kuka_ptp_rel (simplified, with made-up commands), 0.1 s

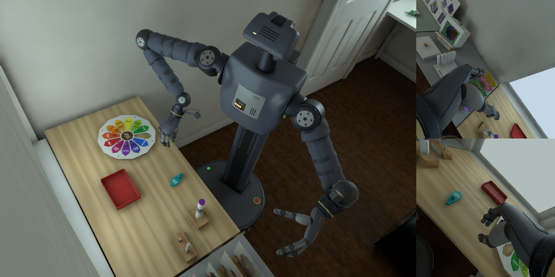R joints 49 84 -123 142 -30 -60 112, 259 -273 89, 8 7 -99, 100 -1 8, 26, tips 15 26 125, 24 67 126, 7 67 126, -9 40 66, -22 39 59. L joints 23 49 20 118 67 -90 89, 520 348 447, 42 -79 -45, -73 -59 35, 96, tips 15 12 123, 21 -106 124, 4 -106 125, -13 -107 122, -28 -104 102. Torso joints 747. Base. Camera 992 291 1317, -56 -28 -78, -57 81 12

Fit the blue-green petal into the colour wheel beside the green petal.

R: PTP_REL {A1 -1.01, A2 -3.94, A3 1.13, A4 0.14, A5 1.98, A6 -5.83, A7 3.05}
R: GRIP(26.0)
L: PTP_REL {A1 0.02, A2 -0.01, A3 -0.05, A4 -0.06, A5 -0.02, A6 0.02, A7 -0.03}
